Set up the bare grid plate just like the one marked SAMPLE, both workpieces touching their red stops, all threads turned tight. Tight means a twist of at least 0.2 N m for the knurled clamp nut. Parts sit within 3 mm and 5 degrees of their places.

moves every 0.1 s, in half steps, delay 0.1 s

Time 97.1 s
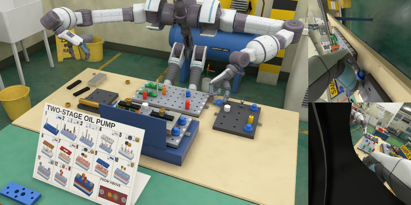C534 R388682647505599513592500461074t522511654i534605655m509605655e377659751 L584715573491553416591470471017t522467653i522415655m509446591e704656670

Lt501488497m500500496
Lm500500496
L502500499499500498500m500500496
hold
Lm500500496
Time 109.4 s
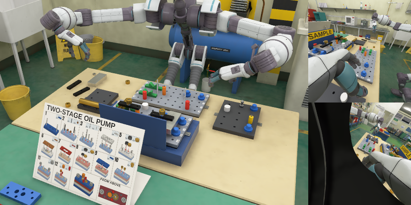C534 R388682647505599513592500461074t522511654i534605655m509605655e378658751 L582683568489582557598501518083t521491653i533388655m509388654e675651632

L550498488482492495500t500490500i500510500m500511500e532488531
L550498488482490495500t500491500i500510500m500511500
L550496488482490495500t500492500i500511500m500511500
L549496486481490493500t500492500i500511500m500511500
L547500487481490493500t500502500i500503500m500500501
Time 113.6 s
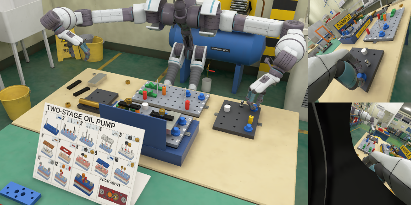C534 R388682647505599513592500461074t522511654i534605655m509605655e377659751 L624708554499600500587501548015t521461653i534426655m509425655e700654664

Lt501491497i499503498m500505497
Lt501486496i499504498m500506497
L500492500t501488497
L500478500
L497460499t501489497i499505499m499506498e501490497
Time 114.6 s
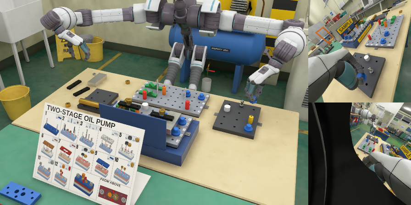C534 R388682647505599513592500461074t522511654i534605655m509605655e378659751 L619695555499600499588501547012t522459653i534427654m509426654e699651662

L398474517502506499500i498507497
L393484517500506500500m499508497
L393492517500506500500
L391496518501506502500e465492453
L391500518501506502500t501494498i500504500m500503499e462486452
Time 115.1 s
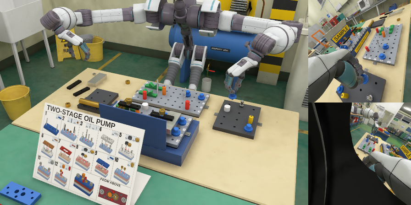C534 R388682647505599513592500461074t522511654i534605655m509605655e377659751 L593688559500600500590500543000t522449650i532432652m508432652e692650651

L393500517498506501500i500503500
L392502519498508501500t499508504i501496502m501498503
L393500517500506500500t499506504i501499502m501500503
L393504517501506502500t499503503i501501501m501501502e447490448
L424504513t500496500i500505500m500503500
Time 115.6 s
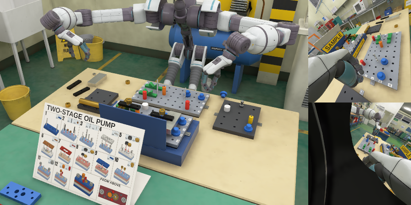C534 R388682647505599513592500461074t522511654i534605655m509605655e377659751 L565688565500600500593500538000t521452653i533431654m509433654e680648638

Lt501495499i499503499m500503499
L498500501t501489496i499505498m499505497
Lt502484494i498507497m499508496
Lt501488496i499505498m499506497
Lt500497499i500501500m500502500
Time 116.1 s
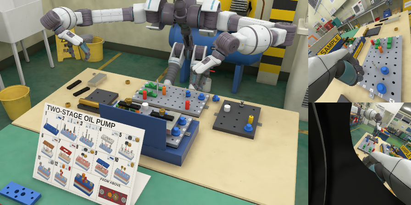C534 R389682647505599513592500461074t522511654i534605655m509605655e378659751 L555688566499600500593501536000t522447652i533435654m509436653e676646633

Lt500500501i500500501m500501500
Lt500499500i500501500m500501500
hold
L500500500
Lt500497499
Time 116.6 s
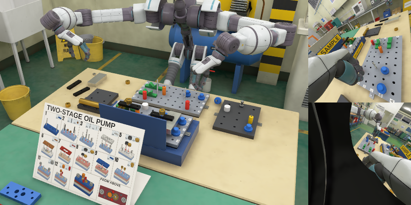C534 R388682647505599513592500461074t522511654i534605655m509605655e378659751 L555689566499600500593501536000t522449653i533435654m509436654e676646633

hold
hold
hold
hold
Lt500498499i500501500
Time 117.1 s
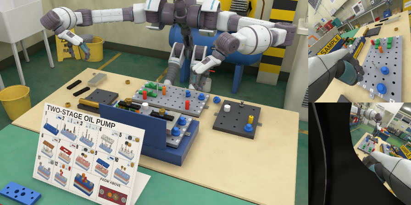C534 R388682647505599513592500461074t522511654i534605655m509605655e378659751 L555689566499600500593501536000t522449653i534435654m509436654e676646633

Lt500506502i501490503m499505496
Lt500522504i500475505m498514479
Lt497549502i495455503m498515458
Lt500551499i488448496m500506452
Lt501535497m501497465
Lt502522495i493481494m502495484
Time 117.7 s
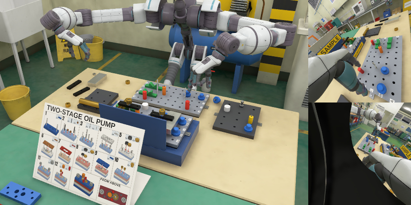C534 R388682647505599513592500461074t522511654i534605655m509605655e378659751 L555689566499600500593501536062t521498656i526382657m507451605e676646633

Lm501498495
Lt500507498m500498497
hold
L504494503496504497500t500491501i499504500m500499498
L512482507491514495500t500487501i499507500
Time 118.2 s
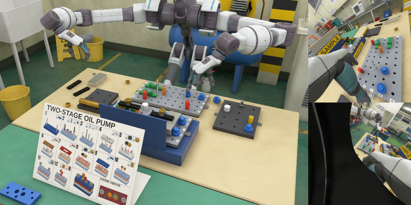C534 R388682647505599513592500461074t522511654i534605655m509605655e378659751 L555689566499600500593501536082t522514652i522375654m508446594e676646633

L519476513486522493500t499486501i499509500
L525480517482526491500t500488500i500507499
L528488518481526491500t500489500i500507499
L529492515481526493500t500489500i500508499
L529496515481528493500t500489500i500510500
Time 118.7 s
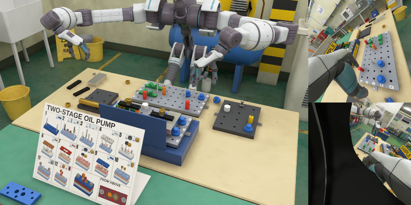C534 R388682647505599513592500461074t522511654i534605655m509605654e378659751 L561684569504599485599499517054t522492653i521390655m508446593e679646637

L527498516481528493500t500489500i500510500
L527500516480528494500t500490500i500511500
L525502517480526496500t500491500i500511500
L527504516481526498500t500501500i500502500
L526504514481528498500t501495499i501507499m500500498
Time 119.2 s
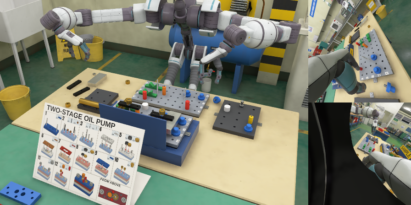C534 R388682647505599513592500461074t522511654i534605655m509605655e378659751 L568684573502594466600495492030t521477653i522407655m508446593e686648644

L526504514479528499500t500501500i500502500m500499500
L526506512480528500500t500497500i500503500
L524510513480528500500t500498500i500502500m500500501
L524514513479526503500t500490499i501509499m500500497
L525516511479526503500t500499500i500501500m500501500
